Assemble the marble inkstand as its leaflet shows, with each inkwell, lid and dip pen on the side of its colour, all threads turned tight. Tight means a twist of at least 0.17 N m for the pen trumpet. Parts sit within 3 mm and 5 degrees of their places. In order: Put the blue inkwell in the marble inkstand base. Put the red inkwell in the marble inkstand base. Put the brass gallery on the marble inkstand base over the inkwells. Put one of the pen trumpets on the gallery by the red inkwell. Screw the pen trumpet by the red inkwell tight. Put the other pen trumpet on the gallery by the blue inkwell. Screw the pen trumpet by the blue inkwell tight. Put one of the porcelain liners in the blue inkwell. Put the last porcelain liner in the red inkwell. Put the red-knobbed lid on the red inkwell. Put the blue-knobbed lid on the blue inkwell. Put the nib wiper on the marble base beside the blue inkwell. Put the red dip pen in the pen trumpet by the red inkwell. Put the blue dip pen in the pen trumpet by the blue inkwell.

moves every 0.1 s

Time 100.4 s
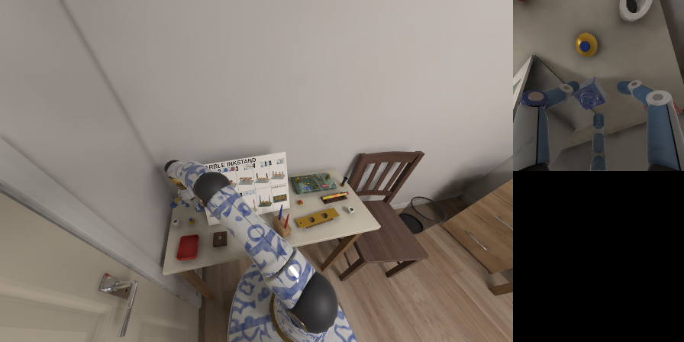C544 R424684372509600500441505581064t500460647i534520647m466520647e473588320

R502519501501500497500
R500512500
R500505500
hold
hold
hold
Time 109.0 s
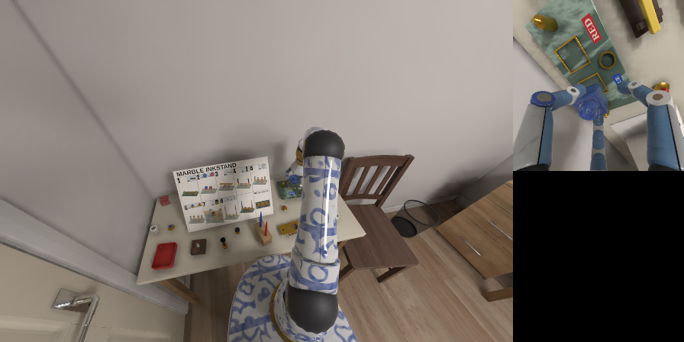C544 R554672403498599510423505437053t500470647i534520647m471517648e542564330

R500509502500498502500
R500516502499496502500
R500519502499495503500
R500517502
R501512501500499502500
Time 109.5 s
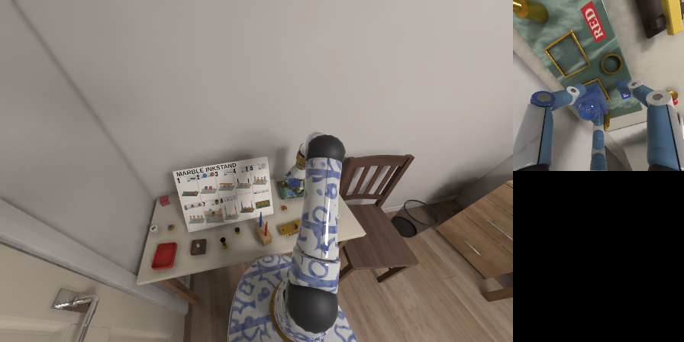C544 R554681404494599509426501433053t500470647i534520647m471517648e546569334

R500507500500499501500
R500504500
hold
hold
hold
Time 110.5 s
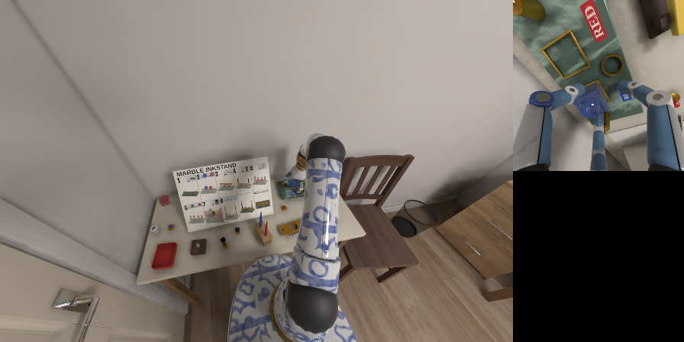C544 R554681404493599508427501432056t500468647i535520647m469518648e546570334

R497475492t500498500i503502500m498501500
R493467480t500493500i506503500m494503499
R488464468t500493500i504502500m495503499
R482463458500500500500i501501500m497502499
R475465453i498499500
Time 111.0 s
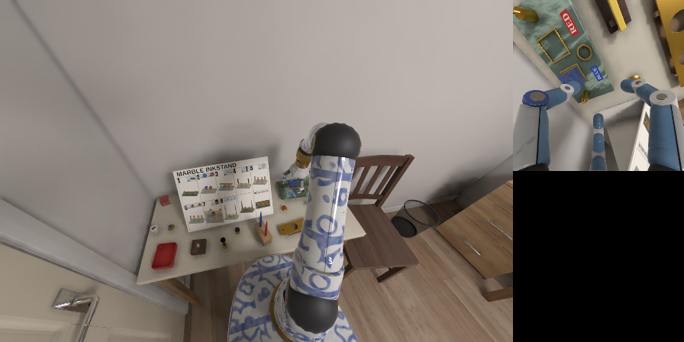C544 R548663389493599510427502432068t500461647i539523647m464520647e543554321

R465471453i497498500m501500499
R457477455i496498500
R448486462i497498500
R442494469
R436500476499500501500
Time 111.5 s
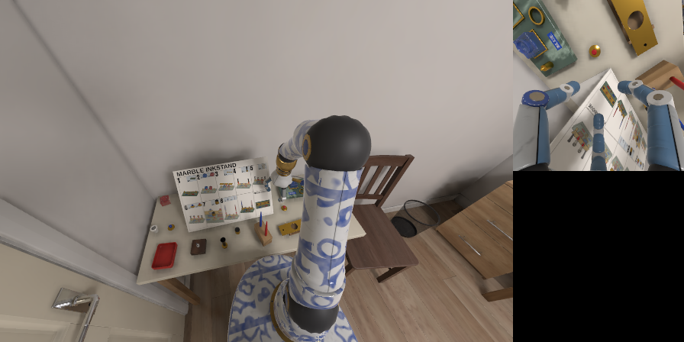C544 R522655369494599510427502432065t500460647i535520647m465520646e532540302

R434503481
R432503484500498500500e474500495
R432500485501497499500e472501495
R433496484502494497500
R435493483504491495500
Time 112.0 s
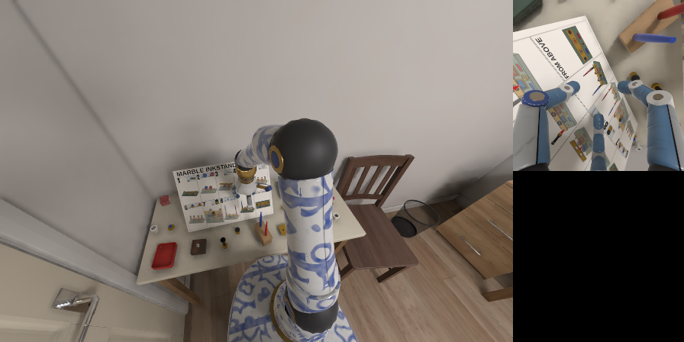C544 R487655360497599511431506428064t500460647i535520647m465520646e519539298

R435491483505488493500
R435490483506486492500
R436489484506485492500
R435487483507483492500
R435488484508482492500
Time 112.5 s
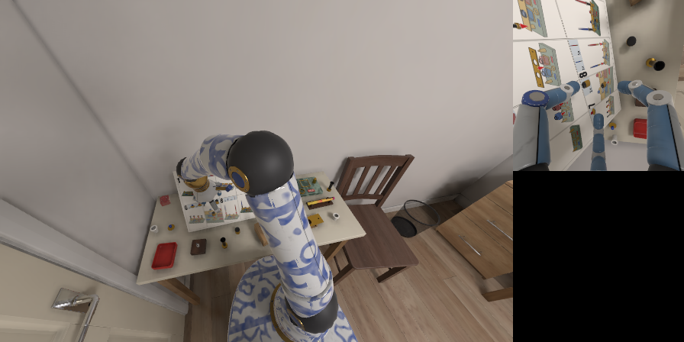C544 R453649351507597523456524414064t500460647i535520647m465520646e503542295

R434488485509481493500
R433490487509481495500
R433493489510480496500
R434498493512480498500e464520491
R434503498513479499500
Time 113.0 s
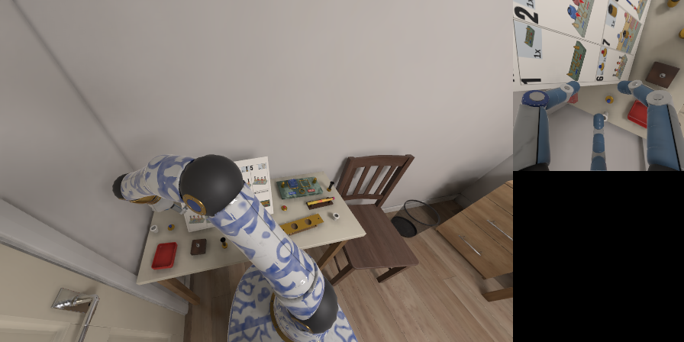C544 R418645346504590543491543410064t500460647i535520647m465520646e485551292

R437510505514480501500
R440519514515480503500
R448527524516480504500
R455533533517481505500
R466536539516483505500
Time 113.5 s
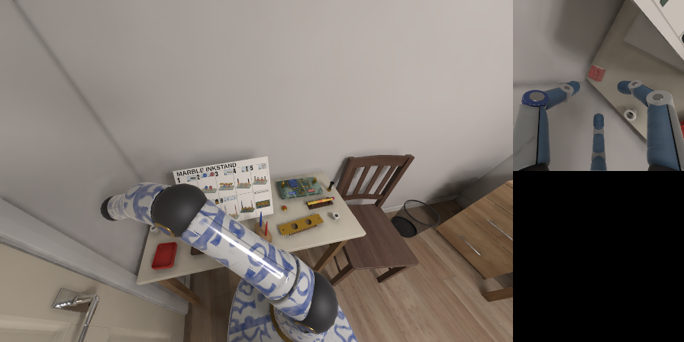C544 R389658358482575563517566426064t500460647i535520647m465520646e467568292

R474537542515485505500
R484533540513488504500
R490528535511491503500
R495522529508493503500
R497517524506495502500
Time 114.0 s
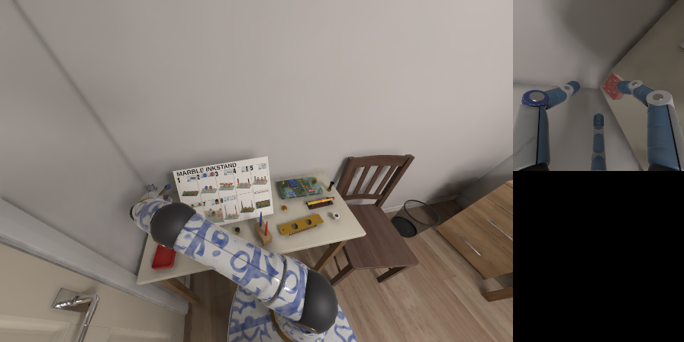C544 R381673376467561572525579444064t500460647i535520647m465520646e458587294

R499512517504497501500
R500507511
R502503506501499501500
hold
hold
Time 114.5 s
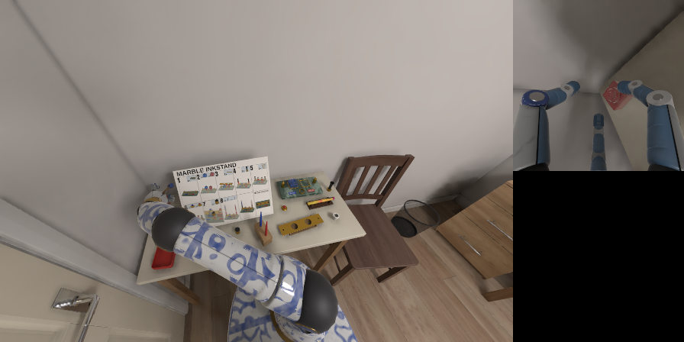C544 R380675380465559573525581447064t500460647i535520647m465520646e456592294

hold
hold
hold
R498505506500501501500
R496511511
R496520511
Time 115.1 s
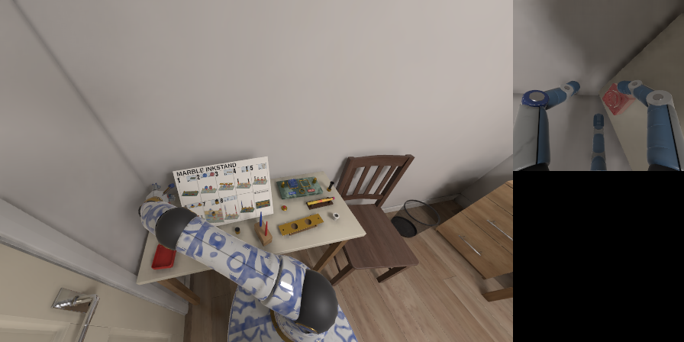C544 R380678383465559573524581446064t500460647i535520647m465520646e456595296

R498523508500500501500
R498520503
R499513501
R500506500500500500500
hold
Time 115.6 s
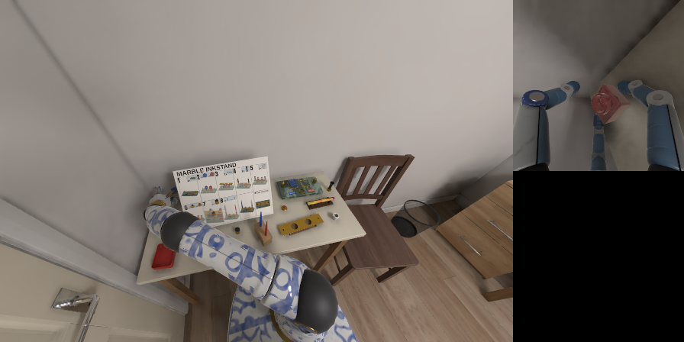C544 R379686384465559573523581446064t500460647i535520647m465520646e455603298

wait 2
Ri494496501m505497501
hold
Ri494496501m506496501
Ri493496500m507496500
Ri493497499m507496500
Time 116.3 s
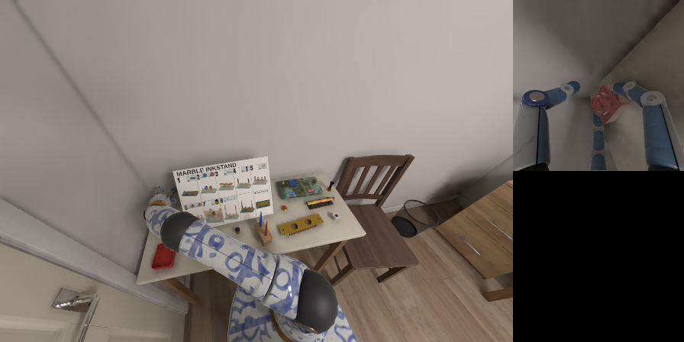C544 R379686384465559573523581446055t500460647i529516648m471517647e455603298

Ri491495498m508495499
Ri489495497m509495498
Ri489496497m511495497
R500499500i488498497m512497497
Ri487499497m513499497
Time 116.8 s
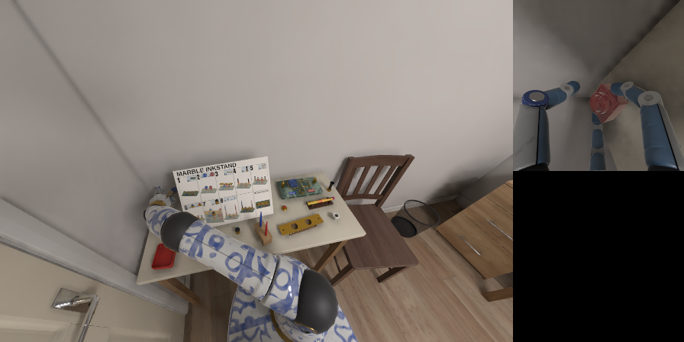C544 R379686384465559573524581446052t500460647i527514648m472514648e455603298

Ri487500497m514501497
hold
hold
hold
R500495498
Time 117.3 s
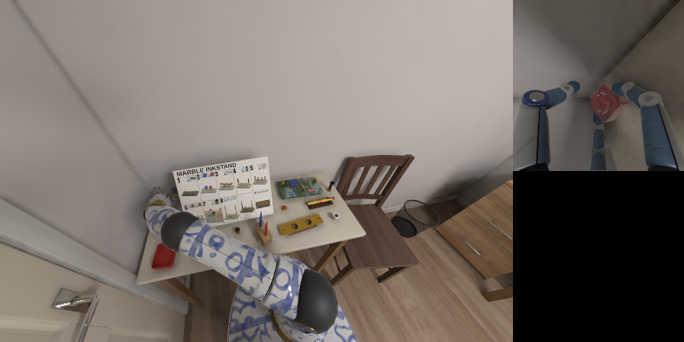C544 R379686384465559573523581446053t500460647i527515648m472516648e455603298

R500489494
R500479485
R499471476
R500460468499501501500
R502453465498502502500
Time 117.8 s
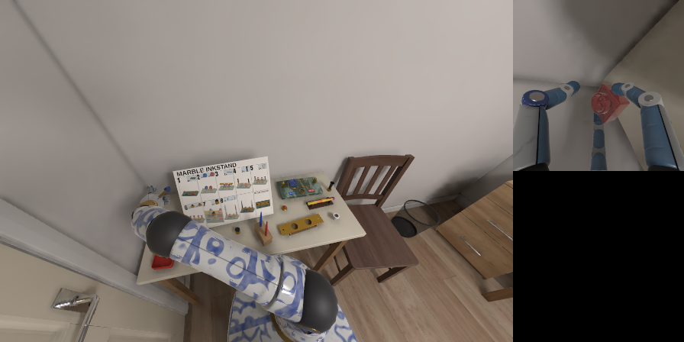C544 R379671373464559573522581446053t500460647i527515648m472517649e455590291

R506446469496505506500
R510443476493508510500
R515439486488512516500
R520437496485516521500
R526437505482520524500
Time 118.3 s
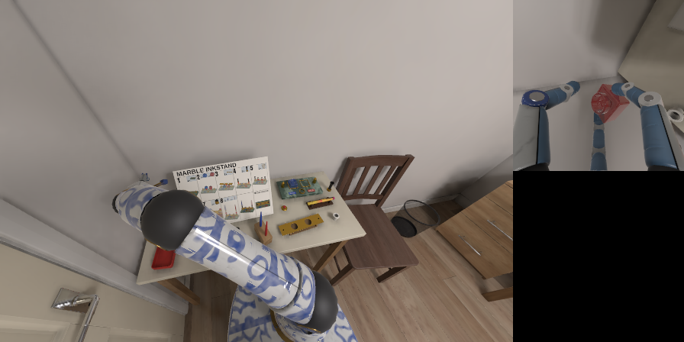C544 R384644364462561570494574433053t500460647i527515648m472517649e468564285

R531439512481522526500
R535444517480523527500
R538449520478524528500
R543453523476527529500
R549458526475529530500
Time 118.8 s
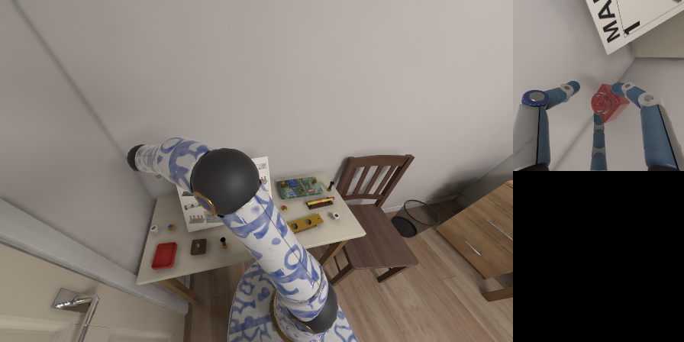C544 R405613374459567562431522431053t500460647i527515648m472517649e491546290

R553466525475530530500
R556473525474532531500
R559480524473534531500
R562486524472535530500
R564492522472537530500
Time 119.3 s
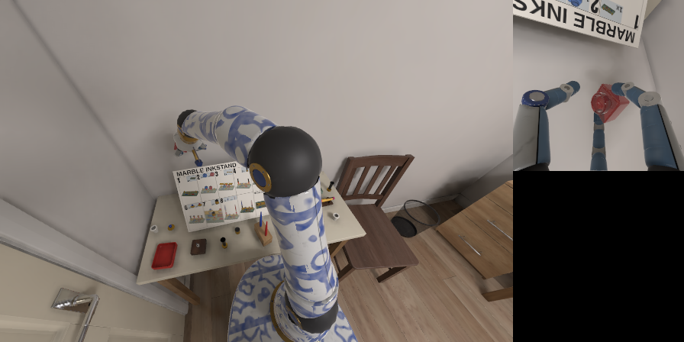C544 R435602386457572555412454490053t500460647i527515648m472517649e511538291

R565496521472538530500
R563500519474538529500
R562503518475539528500
R560506516476538526500
R560508515476539526500
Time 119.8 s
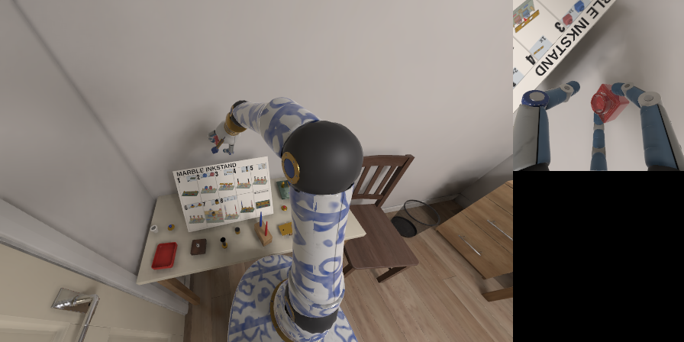C544 R465603395456574552458433561053t500460647i527515648m472517649e522536290

R559510514477539525500
R559511513479540525500
R559512512481540525500
R560514512481540525500
R562516512482541525500
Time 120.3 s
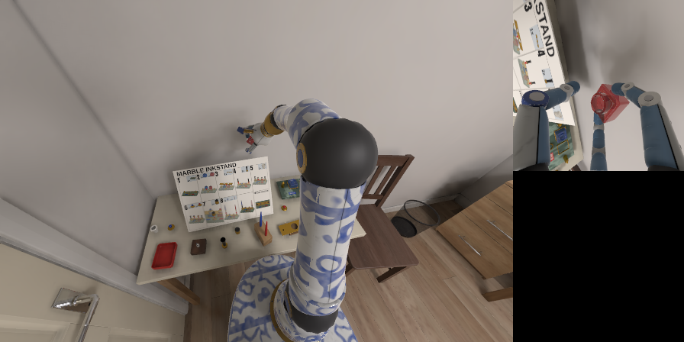C544 R500610403461574554551469580053t500460647i527515648m472517649e528536292

R561517511484541525500
R559517509486540525500e505503510
R559519508487539525500
R559521507489539525500
R562524506490539526500
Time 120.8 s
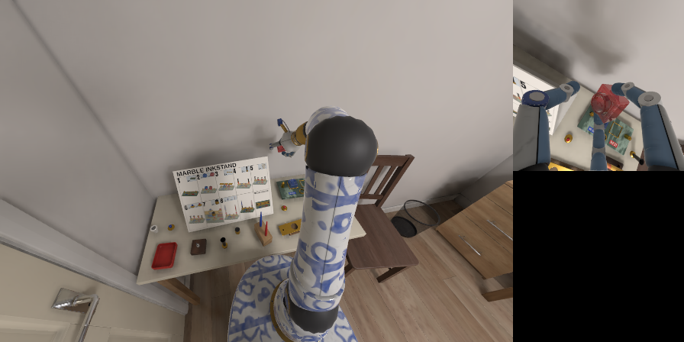C544 R532621408468572562595520525053t500460647i527515648m472517649e532538298

R561525505492538526500
R558527503494536526500
R555531499495533525500
R555537496496533526500
R548544492497531525500
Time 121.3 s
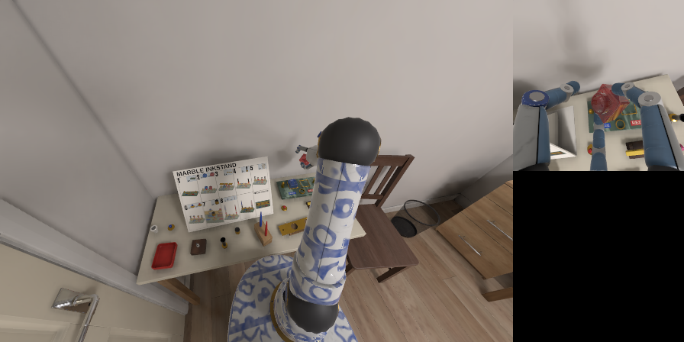C544 R562638408477566571569563464053t500460647i527515648m472517649e541544308

R539551490498528524500
R525554492499524521500
R513556496500522519500
R502552503500518517500e510530531
R497545510500514513500
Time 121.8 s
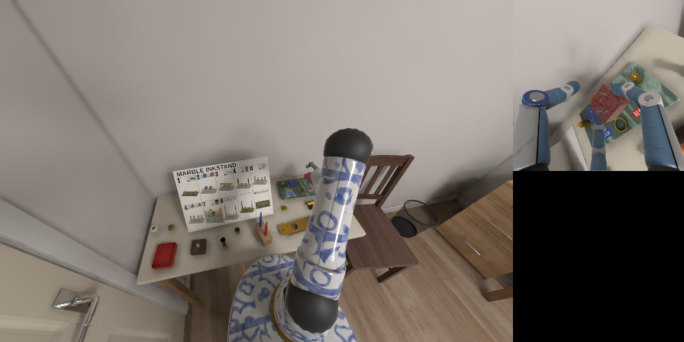C544 R572666407484561578523579443053t500460647i527515648m472517649e552558323

R494534513500509509500
R494525512501506506500
R496515508501504504500
R497509504
R498504501
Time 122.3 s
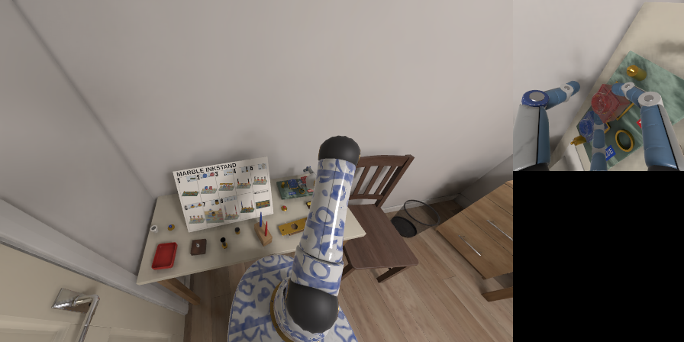C544 R570676411486559580510581442053t500460647i527515648m472517649e553568331

R499501501500500500500
hold
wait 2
R500500500500500501500
R501501500500501502500
R502502500500501502500
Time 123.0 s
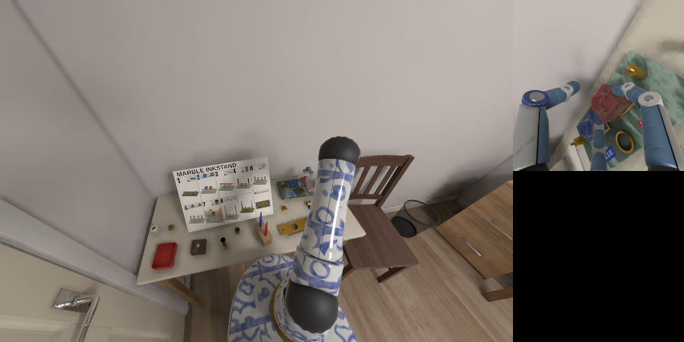C544 R571677412486559580509581442053t500460647i527515648m472517649e554569331

R503502501500501503500
R502504501
R501505500
R500504500
R500503500
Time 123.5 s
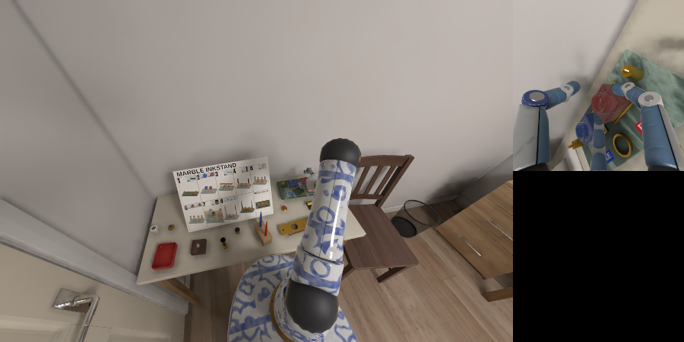C544 R571679412485558580506581442053t500460647i527515648m472517649e555571332

hold
hold
hold
R500500500i493499499m507499499
Ri499500500m501500500
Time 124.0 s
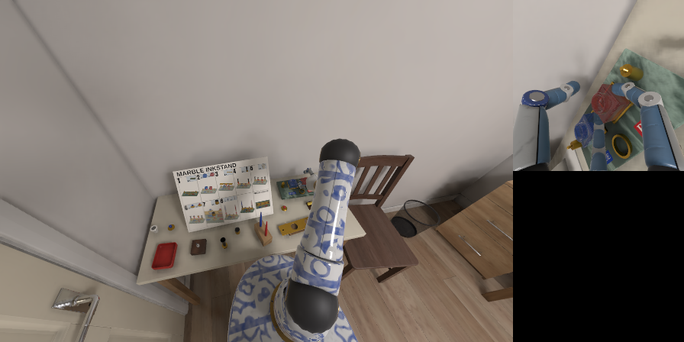C544 R571680412485558580506581442054t500460647i527515648m472517649e555571333

Rt500499500i501500500m499501500
Rt500498500i501501500m499501500
Rt500497500i502502499m498501499
Rt500498500
Rt500501500m499501500
Rt500503500
R500498500t500504500
R500496500t500504500
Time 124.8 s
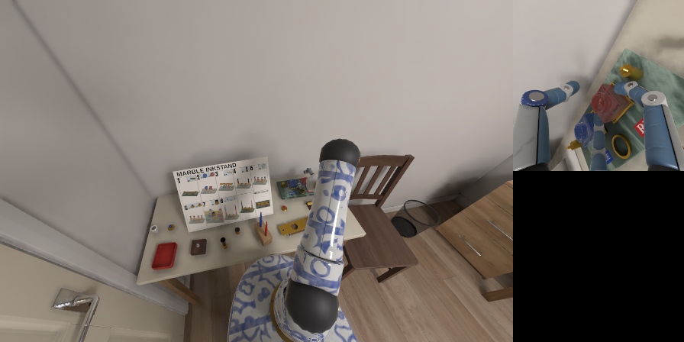C544 R571679412485558580506581442058t500460647i531517648m469519649e555571333

R500491499
R500484499
R500481500i501500500m499500499
R500483500i503502500m497501499
R500489500i502501499m498500498
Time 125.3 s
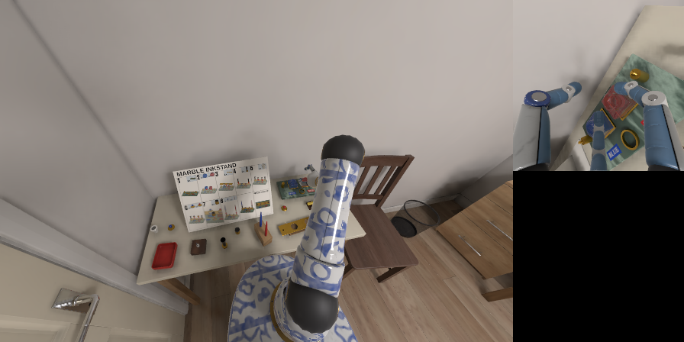C544 R571673412485558580506581442057t500463647i531517648m469519648e554566329

R500495500i501501499m499500499
hold
hold
Ri499500500
R500498498500498498500t500495500i504503500m496502500
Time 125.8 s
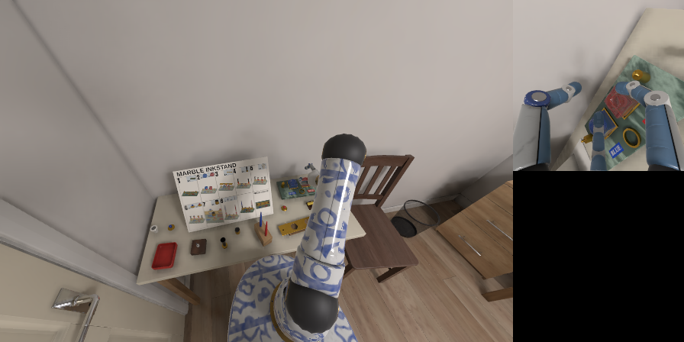C544 R571671412485558580507581442059t500463647i532519647m468519647e554565328

R499496496499494492500t500490500i509505500m491505500
R497493490498488483500t500486500i513507500m488507500
R494492483496480474500
R493492476494473468500
R492495472493468464500
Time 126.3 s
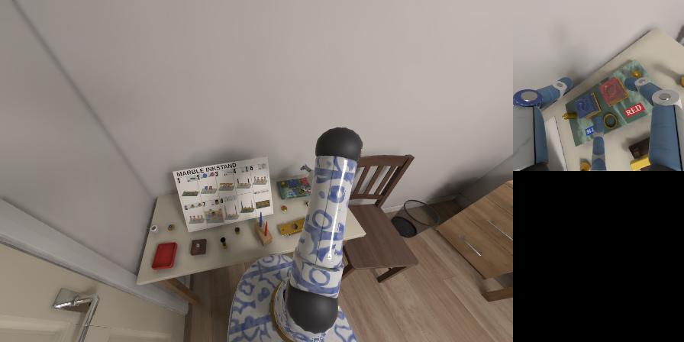C544 R569668403486569571557564449087t500449647i545525647m456526647e548559325

R492497472493466465500
R492499472492465466500
R492500472491464468500
R491501471491462470500
R492502472491461473500
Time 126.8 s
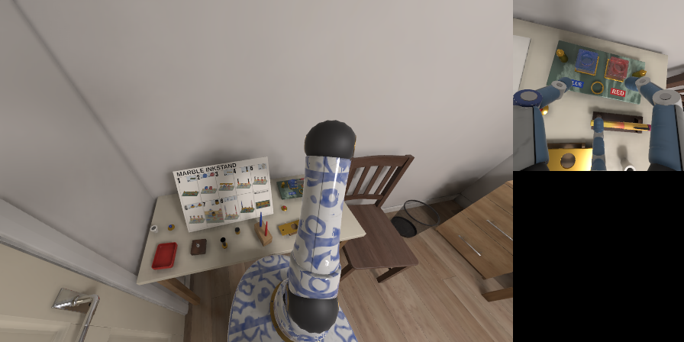C544 R565668388490585552599512500088t500448647i545526647m456526647e539551318

R492503472490460475500
R492504473490459477500
R491505473490459479500
R491505473489458481500
R492506472488456482500
